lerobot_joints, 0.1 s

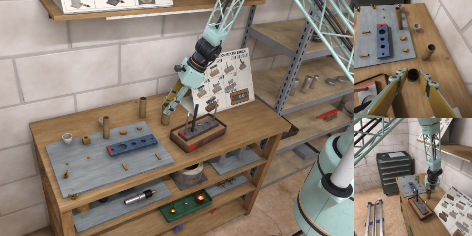R joints -17 50 115 94 20 -144, 747 338 99, 16 40 -90, 94 -35 1, 41. Torso joints 235. Camera -273 1015 947, 65 -47 -59, -51 -85 11
{"j1.pos": -16.9, "j2.pos": 50.1, "j3.pos": 114.7, "j4.pos": 93.9, "j5.pos": 20.0, "j6.pos": -143.9, "grip.pos": 23, "t1.pos": 235.5}

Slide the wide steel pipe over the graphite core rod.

{"j1.pos": -16.9, "j2.pos": 49.7, "j3.pos": 114.8, "j4.pos": 92.8, "j5.pos": 20.1, "j6.pos": -142.8, "grip.pos": 18, "t1.pos": 235.5}
